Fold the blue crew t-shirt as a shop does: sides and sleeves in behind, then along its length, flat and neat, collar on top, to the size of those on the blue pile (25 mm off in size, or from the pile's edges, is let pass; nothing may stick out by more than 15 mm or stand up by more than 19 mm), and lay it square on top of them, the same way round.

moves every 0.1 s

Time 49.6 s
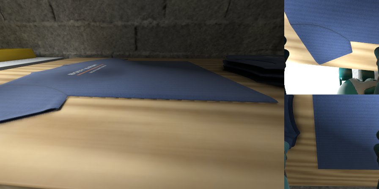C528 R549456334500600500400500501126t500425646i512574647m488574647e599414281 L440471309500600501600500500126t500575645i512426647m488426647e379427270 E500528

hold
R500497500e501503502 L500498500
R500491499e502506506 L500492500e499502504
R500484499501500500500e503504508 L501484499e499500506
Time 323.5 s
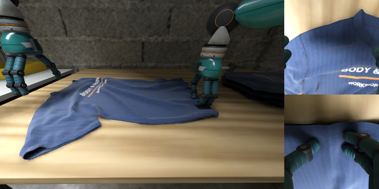C528 R552542325500600500500500400033t500474645i512525646m488524646e609469279 L411525329500600500500500600125t500571646i512430646m488430646e375475264 E500528

hold
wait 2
Lt500491500i500509500m500509500
Lt500488500i500513500m500513500
Lt500489500i500512500m500512500
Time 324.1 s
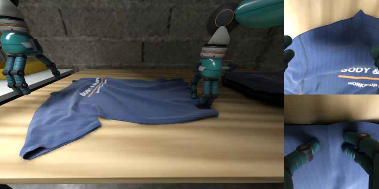C528 R552542325500600500500500400033t500474645i512525646m488524646e609469279 L411525329500600500500500600116t500567646i512434647m488434647e375475264 E500528

Lt500493500i500512500m500512500
Lt500495500i500512500m500512500
Lt500495500i500512500m500512500
Lt500494500i500512500m500512500
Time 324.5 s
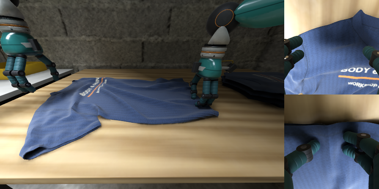C528 R552542325500600500500500400033t500474645i512525646m488524646e609469279 L411525329500600500501500600090t500557646i512450647m488449647e375475264 E500528

Lt500493499i500512500m500512500
Lt500491499i500512500m500512500
Lt500491500i500512500m500512500
Lt500490500i500506500m500506500
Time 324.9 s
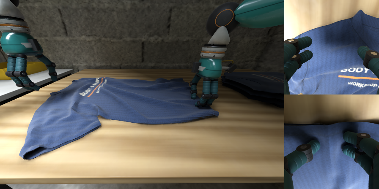C528 R552542325500600500500500400033t500474645i512525646m488524646e609469279 L411525329500600500500500600065t500547645i512465647m488465647e375475264 E500528

Lt500491500i500505500m500505500
Lt500489500i500504500m500504500
Lt500489500
Lt500494499i500506499m500506499
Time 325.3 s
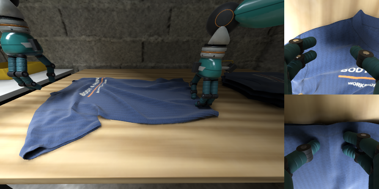C528 R552542325500600500500500400033t500474645i512525646m488524646e609469279 L411525329500600500500500600048t500535645i512470647m488470647e375475264 E500528

Lt500498500i500501500m500501500
Lt500496499i500503499m500503499
Lt500489498i500507499m500507499
Lt500499500i500501500m500501500
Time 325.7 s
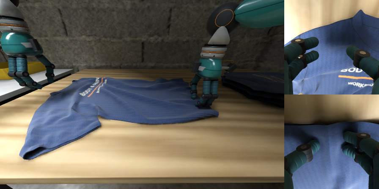C528 R552542325500600500500500400033t500474645i512525646m488524646e609469279 L411525329500600500500500600038t500529644i512474646m488474646e375475264 E500528

Lt500501501i500497501m500497501
L500501500m500495501
hold
L500501500
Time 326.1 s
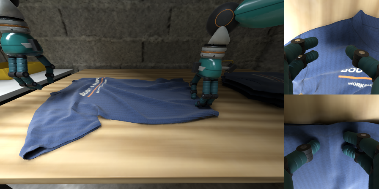C528 R552542325500600500500500400033t500474645i512525646m488524646e609469279 L411525329500600500500500600041t500530645i512472647m488472647e375475264 E500528

L500502500
L501503500
L501503500
L500503501
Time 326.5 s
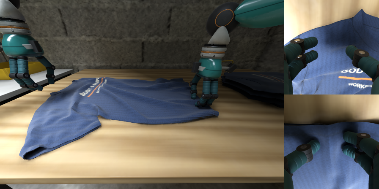C528 R552542325500600500500500400033t500474645i512525646m488524646e609469279 L411526329500600500500500600041t500530645i512471647m488471647e375476264 E500528

L500504501
L501505500
L501505500
L501505501
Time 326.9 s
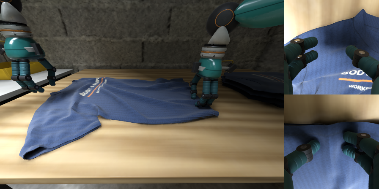C528 R552542325500600500500500400033t500474645i512525646m488524646e609469279 L411528329500600500501500600041t500530645i512471647m488471647e375477264 E500528

L500506501
L500506501
L501507501
L502507501
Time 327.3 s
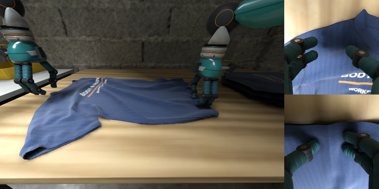C528 R552542325500600500500500400033t500474645i512525646m488524646e609469279 L411531330500600500500500600041t500530645i512471647m488471647e376478264 E500528

L501508501
L501508500
L501508500
L501508501
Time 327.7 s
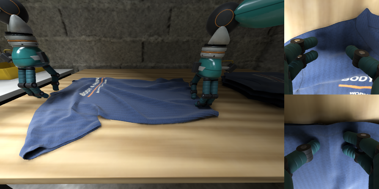C528 R552542325500600500500500400033t500474645i512525646m488524646e609469279 L412534330500600500500500600041t500530645i512471647m488471647e376479265 E500528

L501509501
L501508501
L501507501
L501507501
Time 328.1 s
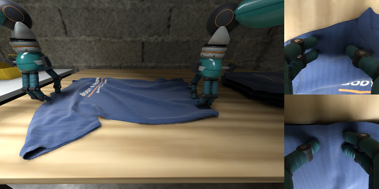C528 R552542325500600500500500400033t500474645i512525646m488524646e609469279 L412538330500600500500500600041t500530645i512471647m488471647e377481265 E500528

L501507501
L501507501
L501506500
L501505500
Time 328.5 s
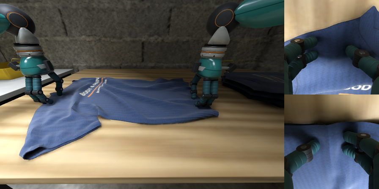C528 R552542325500600500500500400033t500474645i512525646m488524646e609469279 L412540330500600500500500600041t500530645i512471647m488471647e377482265 E500528

L500504500
L500505500
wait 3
Rt500505499i500497499m500496499 Lt500495500i500505500m500505500
Rt500513496i500490497m500490497
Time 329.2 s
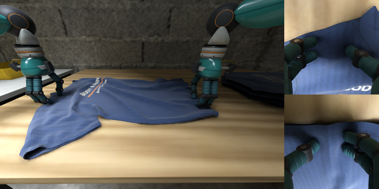C528 R552542325500600500500500400033t500474645i512524646m488524646e609469279 L412541331500600500500500600041t500530645i512471647m488471646e377483265 E500528

Rt500521492i500484495m500483495
Rt500521492i500483495m500483495 L500505500t500495500i500505500m500504500
R500501501t500515494i500487496m500486496 Li500505500m500504500
Rt500510497i500490498m500490497 Lt500496500m500504500
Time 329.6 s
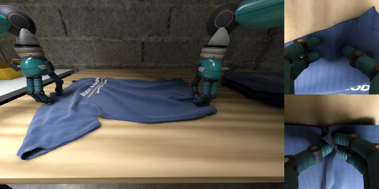C528 R552543325500600500500500400000t500494638i512510642m488509642e609469279 L412541331500600501500499600030t500524645i512477646m488476646e377483265 E500528

Rt500509497i500491498m500490497 Lt500496500i500504500m500504500
R500500500i500490498 Lt500496500i500504500m500504500
Rt500511496i500490497m500489497 Lt500496500i500504500m500504500
Ri500489496m500489496 Lt500496500i500504500
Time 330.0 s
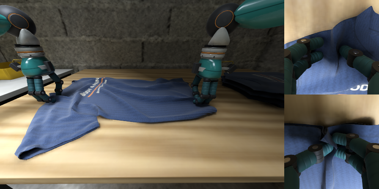C528 R552543325500600500500500400000t500494640i512508644m488508643e609469279 L413541331500600501500499600022t500520645i512481646m488480646e377483265 E500528

Rt500512495m500488496 Lt500496501i500504501m500504501
Rt500513494i500488495m500487495 Lt500496501
Ri500487495 Lt500496500i500504500m500504500
Rt500514493m500486494 Lt500494500i500505500m500505500
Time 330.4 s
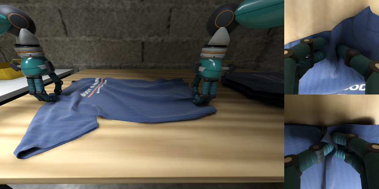C528 R552543325500600500500500400000t500494641i512508644m488508645e609469279 L413541331500600501500499600015t500516646i512485647m488484647e377483265 E500528

Lt500494500i500505500m500505500
Ri500487494 Li500505500m500505500
Ri500486494 Lt500495500i500505500m500505500
Lt500494500i500505500m500505500
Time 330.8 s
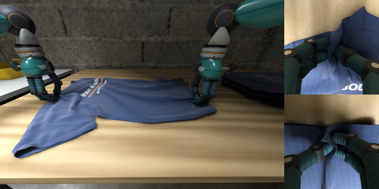C528 R552543325500600500500500400000t500494641i512508645m488507645e609469279 L413541331500600501500499600005t500511646i512490647m488489647e377483265 E500528

Lt500499500i500505500m500505500
Rt500515492m500486493 Lt500501500i500505500m500505500
Li500506499m500506499
Li500506499m500506499
Li500506499m500506499
Li500501500m500506500
Lt500490496i500507497m500507497
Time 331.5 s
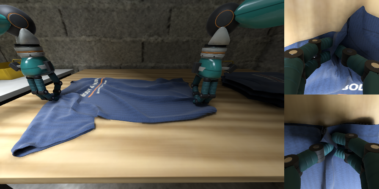C528 R552543325500600500500500400000t500494641i512508645m488507645e609469279 L413541331500600501500499600001t500512646i512494647m488494647e377483265 E500528

Lt500481491i500514493m500514493
Lt500473485i500520489m500519489
Lt500474486
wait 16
R501500501 L500503500
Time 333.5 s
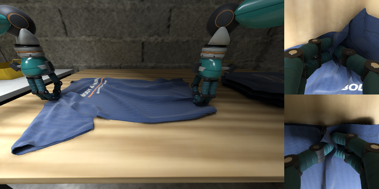C528 R552543325500600500500500400000t500494641i512508645m488507645e609469279 L413541331500600501500499600000t500511646i512495647m488495646e377483265 E500528

R502497502 L500500500
R503492503501500500500 L499494500
R504487504m500485493 L499488501
R505482505 L500482502501500500500
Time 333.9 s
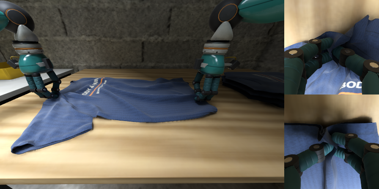C528 R554539326500600501500501400000t500494641i512508645m488507645e610467278 L412538331500600500500500600000t500509645i512495647m488496646e377481265 E500528

R506480506501500500500 L501479503t500477487
R507478507 L500477504501500500500
R506477508502500500500 L500477505502500500500
R506476509503500500500e502485498 L500476506503500500500
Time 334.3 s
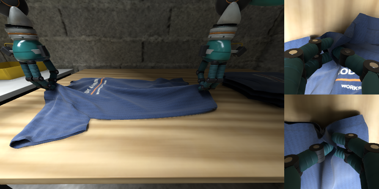C528 R556531329500600502500502400000t500494642i512508645m488507645e611463277 L413529332500600502501498600000t500509645i512495647m488496646e377477266 E500528

R506476510503500500500 L500475507503500500500
R506475512504500500500 L500475508504500500500
R506477512504500500500 L500477508504500500500
R506478513504500500500 L500477509503500500500
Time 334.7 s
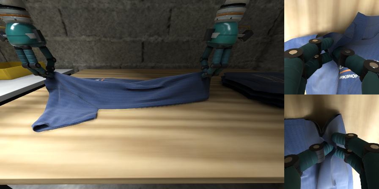C528 R559519334500600508500508400000t500494642i512508645m488507645e612458276 L413518336500600509501491600000t500509645i512495646m488497646e377473267 E500528

R505479513503500499500 L500479510503500500500
R504481512503500499500 L500482511503500500500
R503484511503500500500 L500484510503500500500
R503486510503500500500 L500486508503500500500
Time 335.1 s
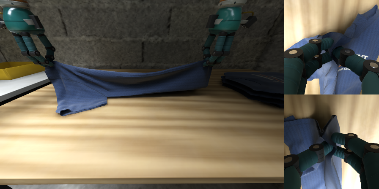C528 R561510339500599513500513401000t500494642i512508645m488507645e611455277 L413509340500599513501487599000t500509645i512495646m488497646e378470269 E500528

R502489509502500500500 L500489507
R501493506 L500493505502500500500
R500496504501500500500 L501496504
hold
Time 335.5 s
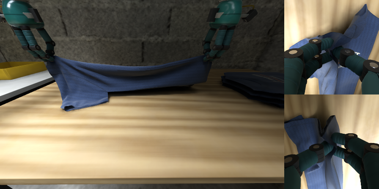C528 R562507342500599515500515401000t500494642i512508645m488507645e610454277 L413506342500599516501484599000t500509645i512495646m488497646e379468270 E500528

R500499501
hold
hold
hold
hold
hold
hold
hold
hold
hold
hold
hold
hold
hold
hold
hold
hold
hold
hold
hold
hold
hold
hold
hold
hold
hold
hold
hold
hold
hold
hold
hold
hold
hold
hold
hold
hold
hold
hold
hold
hold
hold
hold
hold
hold
hold
hold
hold
hold
Lm500516491
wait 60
R500499500 L500498501
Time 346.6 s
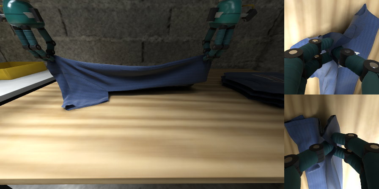C528 R561507343500599516500516401000t500494642i512508645m488507645e610453277 L413505343500599516501484599000t500509645i512495646m488497646e379468270 E500528

R501498501 L500497501
R501495503501500500500 L500496502501500500500
R501493504502500500500 L500494504
R502491505502500500500 L499491506502499500500
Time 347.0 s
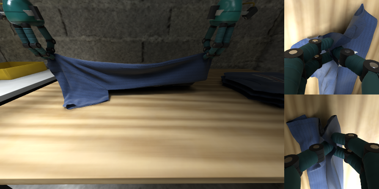C528 R562505343500599516500516401000t500494642i512508645m488507645e610453277 L413504343500599517501483599000t500509645i512495646m488497646e380468271 E500528

R502490506502500500500 L500489506503500500500
R502488508503500500500 L500487507503500500500
R502485509504500500500 L500485509503500500500
R503483510504500500500 L500484510504500501500
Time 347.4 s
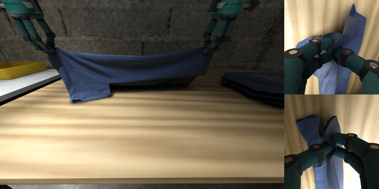C528 R563500347500598520500520402000t500494642i512507645m488507645e610451278 L413499346500598520500480598000t500509645i512495646m488497646e381466272 E500528

R503483510504500500500 L500482510504500501500
R503481511504501500500 L500481511504500500500
R503479512505501500500e497490501 L500479512505500500500
R503478512505500500500e497488500 L500478513505500500500
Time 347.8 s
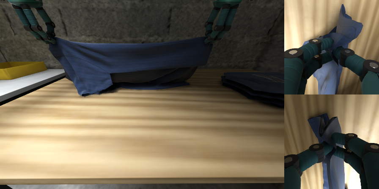C528 R564491352500596527499527404000t500494642i512507645m488507645e609448278 L413490352500596527500473596000t500509645i512495646m488497646e383462275 E500528

R503477513505500500500 L500477513505500500500
R502475514506500500500 L500475514506500500500
R502477514506500500500 L500477514506500500500
R502474514507500500500 L500474514507500500500
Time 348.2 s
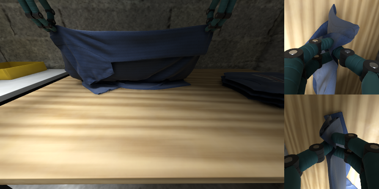C528 R565481358500594535499535406000t500494642i512507645m488507645e607444278 L413480358501594535500465594000t500509645i512495646m488497646e386458277 E500528

R502473514507500500500 L500473514508500501500
R502473514507500500500 L501472514508500501500
R501472515508500500500 L501472515508500500500
R501471515508500500500t500516492 L500472515508500500500
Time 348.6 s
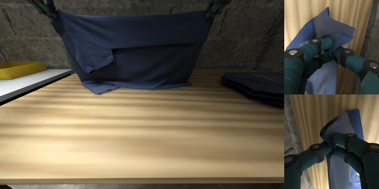C528 R566470364500590543500543410000t500494642i512507645m488507645e604441279 L413469364500590544501456590000t500509645i512495646m488497646e389454279 E500528

R502471515508500500500 L499472515508499500500
R501471514508500500500 L500471515508499500500
R501471514508500500500i500486493 L500471515508500500500
R501472515508500500500t500516491m500484493 L500471514508500501500
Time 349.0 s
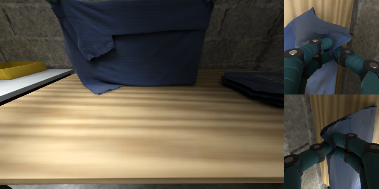C528 R566456371500584555500555416000t500494642i512508645m488507645e601437280 L413455371500583555500445583000t500509645i512495646m488497646e393448281 E500528

R501472515509500500500 L500471514508500501500
R500472514509500500500e493489501 L500472514509500500500
R500472514509501499500i500485493e492487500 L500472514509500500500
R500472513509501500500e492492502 L499472513509500500500
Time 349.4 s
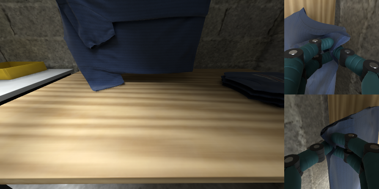C528 R567444378500576565500565424000t500494642i512507645m488507645e598432281 L413442378500576565500435576000t500509645i512495646m488497646e397443283 E500528

R500472513509500500500e493493501 L500471513510500500500
R500474513509500500500t500517491 L500474513509500500500
R500474513509500500500 L500475513509500500500
R500475512509500500500m500484492 L499475513509499501500
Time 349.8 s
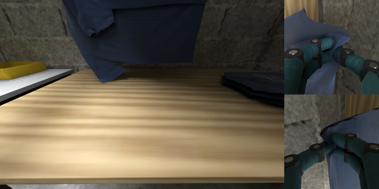C528 R567432384500567574500574433000t500494643i512507645m488507646e594429282 L413430384501567574500426567000t500509645i512495646m488497646e400439284 E500528

R500478512509500500500 L500477513508500501500
R500480513508500500500 L500479512508500500500
R500481513508500500500 L500481513508500500500
R499482513508500500500 L500483513508500500500
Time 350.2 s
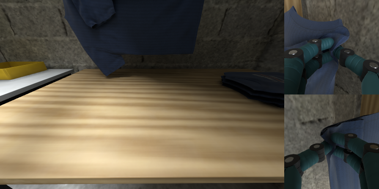C528 R567422389500558581500581442000t500494643i512507645m488507646e591428283 L413421389500558581500419558000t500509645i512495646m488497646e405435285 E500528

R500484513508500500500 L500485513508500500500
R500486513507500500500 L499486512508499500500
R500487513507500500500 L500487512507499500500
R500489512507500500500 L500489512507500500500
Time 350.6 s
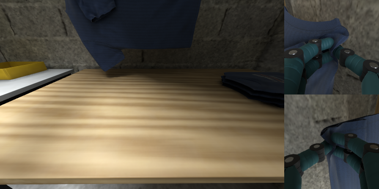C528 R567416395500549587500587451000t500494643i512507645m488507646e587427284 L413415395500549587500413549000t500509645i512495646m488497646e408433286 E500528

R501491510506500500500 L500490511506500501500
R500492509505501500500 L500491509505500501500
R500492508505501500500 L500492508505500500500
R500494507504500500500 L499495507504500500500
